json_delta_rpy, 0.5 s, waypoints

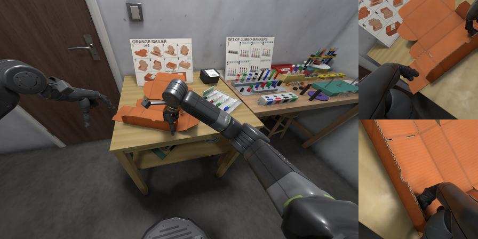R 532 -66 825, -30 -4 -95, 95 9 -31, 64, tips 13 -1 124, 23 74 125, 6 80 124, -10 40 66, -22 38 59. L 566 211 923, -10 -7 -99, -85 52 5, 96, tips 15 12 123, 24 -106 124, 7 -106 125, -10 -40 67, -22 -39 60. Base. Head -12 36. Camera 157 -17 1267, 68 -17 -71, -21 -98 4

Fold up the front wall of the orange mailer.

{"right": {"position": {"x": 2.4, "y": 0.0, "z": -0.7}, "rotation": {"roll": 0.2, "pitch": -0.3, "yaw": 0.0}, "grip": 1.00, "thumb": {"thumb_x": 2.0, "thumb_y": 0.0, "thumb_z": 1.0}, "index": {"index_x": 1.2, "index_y": 39.2, "index_z": -5.1}, "middle": {"middle_x": 0.4, "middle_y": 28.2, "middle_z": -0.1}, "ring": {"ring_x": 0.0, "ring_y": 0.0, "ring_z": 0.1}, "little": {"little_x": 2.4, "little_y": 1.5, "little_z": 4.0}}, "left": {"position": {"x": 2.6, "y": -0.3, "z": -1.3}, "rotation": {"roll": 0.1, "pitch": 0.1, "yaw": 0.2}, "thumb": {"thumb_x": 0.1, "thumb_y": -0.1, "thumb_z": 0.0}, "middle": {"middle_x": 0.1, "middle_y": 0.4, "middle_z": -0.2}, "ring": {"ring_x": 0.1, "ring_y": 0.0, "ring_z": -0.2}, "little": {"little_x": 0.2, "little_y": 0.0, "little_z": -0.1}}, "base": {"forward": -0.2, "left": 0.1, "turn_left": 0.0}, "head": {"pan": 0.1, "tilt": 0.0}}
